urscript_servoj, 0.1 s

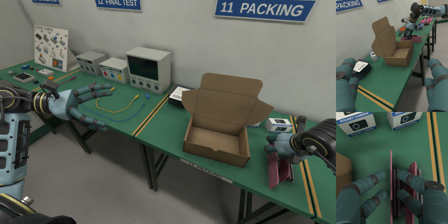R joints 41 52 -37 119 -136 94 -38, 522 -254 70, 49 -7 -87, -14 -99 0, 17, tips 19 -17 131, 19 17 131, -19 17 131, -19 -17 131. L joints -7 38 47 120 -62 91 -152, 380 311 230, 45 -86 -22, -88 -38 -30, 112, tips 19 66 131, 19 -66 131, -19 -66 131, -19 66 131. Torso joints 596. Base. Camera 132 27 503, 70 24 -67, 32 -95 0
servoj([0.7100, 0.9022, -0.6528, 2.0793, -2.3781, 1.6420, -0.6622]) # right
rq_move(215) # right
set_thumb([0.019, -0.017, 0.131]) # right
set_index([0.019, 0.017, 0.131]) # right
set_middle([-0.019, 0.017, 0.131]) # right
set_ring([-0.019, -0.017, 0.131]) # right
servoj([-0.1271, 0.6588, 0.8208, 2.1012, -1.0809, 1.5837, -2.6488]) # left
rq_move(0) # left
set_thumb([0.019, 0.066, 0.131]) # left
set_index([0.019, -0.066, 0.131]) # left
set_middle([-0.019, -0.066, 0.131]) # left
set_ring([-0.019, 0.066, 0.131]) # left
set_torso([0.596])
set_base([0.000, 0.000, 0.0000])

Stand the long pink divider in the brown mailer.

servoj([0.7012, 0.9050, -0.6560, 2.0812, -2.3847, 1.6315, -0.6593]) # right
set_thumb([0.019, -0.017, 0.132]) # right
set_base([0.000, 0.000, -0.0001])
